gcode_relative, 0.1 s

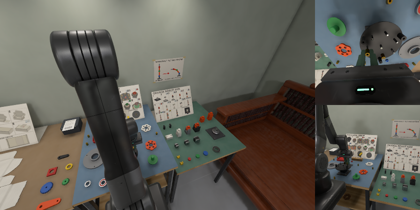R 375 -37 112, 21 0 -98, 0 100 0, 13. Base. Camera -87 -29 740, 77 -27 -58, -33 -94 0

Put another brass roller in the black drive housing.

G91 G1 X-0.1 Y-0.1 Z-2.7 A0.0 B0.0 C0.0 S0.0
